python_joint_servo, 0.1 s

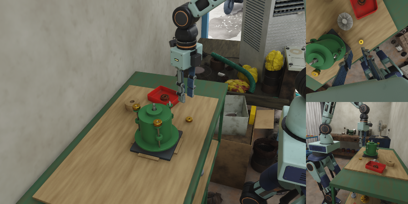R joints -25 11 -33 117 8 54 12, 425 -32 158, 0 0 -100, -41 -91 0, 36. Torso joints 375. Base. Camera 203 735 683, 35 -75 -57, -92 -37 -7
arm.servo_j([-0.436, 0.197, -0.572, 2.041, 0.137, 0.937, 0.217])
arm.gripper.move(0.036)
torso.move(0.375)
base.move(0.000, 0.000, 0.000)

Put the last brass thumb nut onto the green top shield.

arm.servo_j([-0.342, 0.276, -0.522, 2.104, 0.196, 0.805, -0.101])
